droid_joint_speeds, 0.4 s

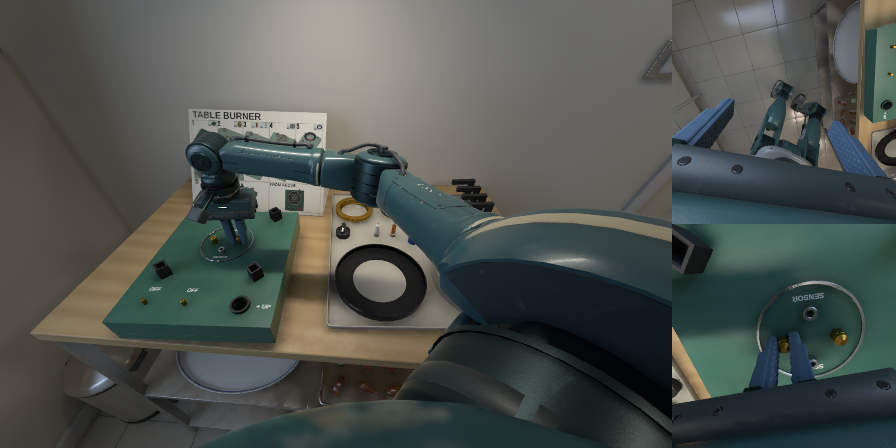R joints 79 27 -77 72 78 -94 -100, 565 -164 934, 1 0 -100, 60 80 1, 14. L joints 155 57 -116 116 -48 104 -104, 309 252 1210, 0 0 -100, 34 -94 0, 110. Torso joints 397. Base. Head -41 40. Camera 93 -55 1335, 58 -50 -64, -65 -76 0

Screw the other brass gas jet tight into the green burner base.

[-0.04, -0.01, 0.07, -0.01, -0.05, -0.04, 2.02, 0.93, 0.00, 0.00, 0.00, -0.01, 0.00, 0.01, 0.00, 0.00, -0.003, 0.000, 0.000, 0.000, 0.00, 0.00]
